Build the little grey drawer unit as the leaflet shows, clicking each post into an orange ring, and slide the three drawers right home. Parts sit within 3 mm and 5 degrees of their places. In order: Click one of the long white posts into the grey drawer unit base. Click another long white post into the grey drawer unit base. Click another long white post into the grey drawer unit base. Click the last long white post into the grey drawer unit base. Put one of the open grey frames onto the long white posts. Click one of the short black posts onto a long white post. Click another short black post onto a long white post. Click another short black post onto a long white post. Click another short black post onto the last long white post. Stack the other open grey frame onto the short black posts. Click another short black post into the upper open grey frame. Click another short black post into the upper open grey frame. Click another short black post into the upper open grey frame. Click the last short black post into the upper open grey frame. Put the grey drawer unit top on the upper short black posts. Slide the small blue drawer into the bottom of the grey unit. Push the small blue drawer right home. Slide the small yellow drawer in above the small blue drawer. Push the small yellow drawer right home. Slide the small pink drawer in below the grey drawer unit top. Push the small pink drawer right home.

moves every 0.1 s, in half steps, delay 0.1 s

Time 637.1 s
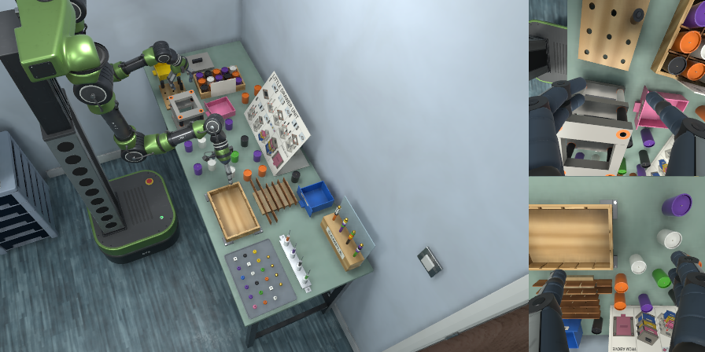C558 R482873492500600500452500587126t500425646i512574647m488574647e392842493 L424876618500600500586500552076t500546645i512454646m488451647e327843590

L469560614500458500500t500488500i500512500m500512500
L472568605500462500500t500488500i500512500m500512500
L475574591502468500500t500488500i500512500m500512500
L483570561502480500500t500489500i500512500m500512500
L489560534t500495500i500505500m500511500
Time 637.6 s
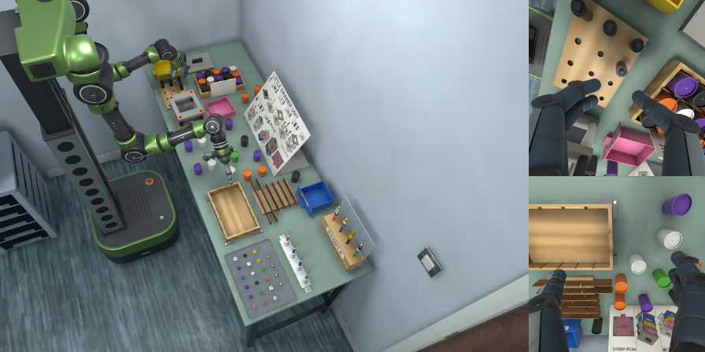C558 R482873492500600500452500587126t500425646i512574647m488574647e392842493 L418891642500600499568501573037t500526646i512474647m488471647e330843589

L494538513t500497500i500504500m500505500
Li500501500m500501500
Lt500493498i500506499m500504499
Lt500499500i500501500m500501500
Lm500502500
